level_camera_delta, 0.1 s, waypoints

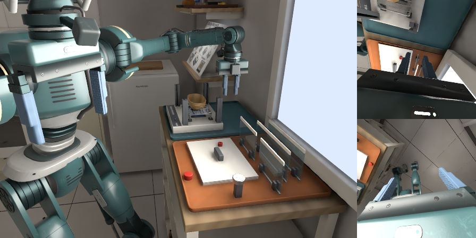R -167 159 370, 0 100 0, -49 0 -87, 110. L 194 312 967, 0 100 0, 99 0 15, 31. Base. Camera 501, -1 40 92, 100 2 0

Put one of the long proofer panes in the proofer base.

R500500500 L565502415500500500493 B500499500
